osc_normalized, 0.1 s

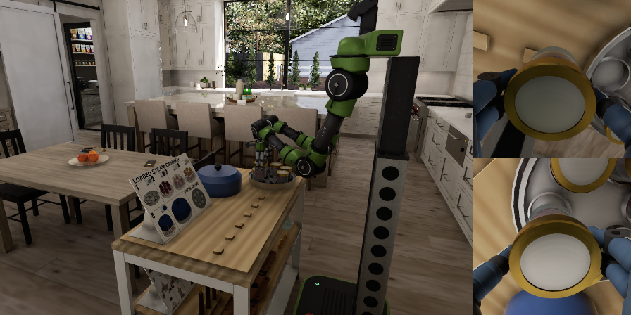R 569 -315 961, -2 1 -100, -87 50 3, 57, tips 0 -36 144, 12 37 146, -12 37 147. L 500 -56 986, -1 3 -100, 21 -98 -3, 57, tips 0 38 144, 12 -37 147, -12 -37 146. Base. Camera 20 1452 1516, 36 -88 -29, -92 -38 0

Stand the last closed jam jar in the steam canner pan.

[-0.001, 0.000, -0.010, 0.000, 0.000, 0.000, 0.33, 0.000, 0.000, 0.000, 0.000, 0.000, 0.000, 0.000, 0.000, 0.000, 0.000, -0.016, -0.002, 0.001, 0.003, -0.011, 0.32, 0.000, 0.000, 0.000, 0.000, 0.000, 0.000, 0.000, 0.000, 0.000, 0.000, 0.000, 0.000]
